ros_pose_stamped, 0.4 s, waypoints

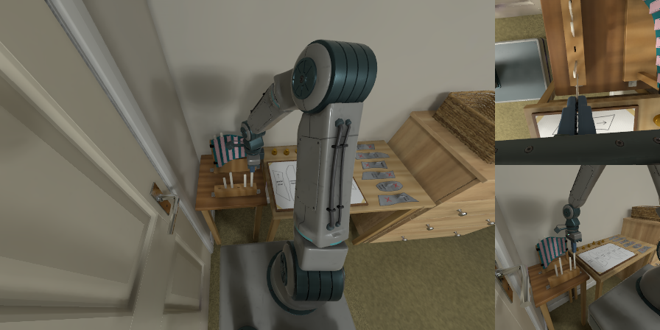R 478 86 158, 0 0 -100, 100 0 0, 2. Camera 0 144 783, 63 -5 -78, -8 -100 0
pose: {position: {x: 0.4784, y: 0.0856, z: 0.1582}, orientation: {x: 0.708, y: 0.707, z: -0.002, w: 0.001}}
gripper: {position: 0.0018}

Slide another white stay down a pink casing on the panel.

pose: {position: {x: 0.5043, y: 0.0937, z: 0.2848}, orientation: {x: 0.708, y: 0.706, z: -0.001, w: 0.002}}
gripper: {position: 0.0000}
